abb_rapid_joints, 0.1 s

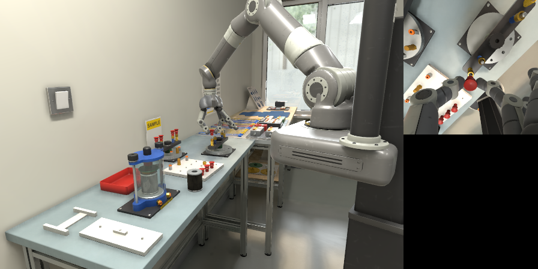R joints 18 41 4 87 -21 62 95, 651 -166 996, -2 -2 -100, -56 -83 3, 19, tips 0 -23 176, 30 111 167, 0 19 178, -30 116 165. Torso joints 828. Base. Camera -173 772 1257, 67 -71 -22, -73 -69 -3
MoveAbsJ [17.6,40.5,3.5,87.2,-21.4,62.0,95.0], vmax, fine, tool0;
g_MoveTo 19.2;
Set_thumb [0.0,-23.0,175.9];
Set_index [30.3,111.3,167.1];
Set_middle [0.0,19.5,178.4];
Set_ring [-30.3,116.0,164.5];
Set_torso [827.8];
Set_base [0.0,0.0,0.0];

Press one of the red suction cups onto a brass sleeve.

MoveAbsJ [17.5,40.4,3.5,87.5,-21.3,61.6,95.2], vmax, fine, tool0;
g_MoveTo 4.3;
Set_thumb [0.0,-19.9,175.1];
Set_index [30.3,111.4,166.9];
Set_middle [0.0,14.2,176.2];
Set_ring [-30.3,116.9,164.0];
Set_base [0.1,0.0,0.0];
